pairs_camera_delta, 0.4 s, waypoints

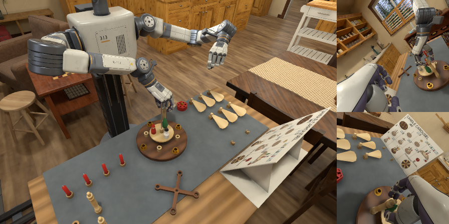R -20 -24 890, -1 72 69, 92 27 -27, 31, tips 15 23 124, 24 70 125, 7 70 125, -10 41 61, -22 40 56. L 198 -200 896, -18 92 34, 37 -26 89, 18, tips 17 -24 107, 17 -70 108, 7 -44 74, -10 -40 66, -21 -39 59. Base. Camera 746, 2 -74 -68

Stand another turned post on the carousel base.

R: position x=+0 y=-14 z=-14 grip=-1 thumb thumb_x=+0 thumb_y=+0 thumb_z=+0 index index_x=+0 index_y=+0 index_z=+0 middle middle_x=+0 middle_y=+0 middle_z=+0 ring ring_x=+0 ring_y=+0 ring_z=+3 little little_x=+1 little_y=-1 little_z=+3 | L: grip=+1 thumb thumb_x=+0 thumb_y=+0 thumb_z=+0 index index_x=-1 index_y=+0 index_z=-1 middle middle_x=+0 middle_y=+0 middle_z=-1 ring ring_x=+0 ring_y=+0 ring_z=+0 little little_x=+0 little_y=+0 little_z=+0
